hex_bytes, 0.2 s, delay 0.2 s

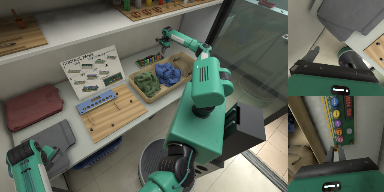R 242 807 1205, 0 100 -1, -55 1 84, 15. L -378 731 141, -1 100 0, 41 0 91, 110. Base. Camera 1752, 5 78 62, 100 -6 0

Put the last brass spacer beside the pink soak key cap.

7FB806807800800800FFF800800800800800800000800800800
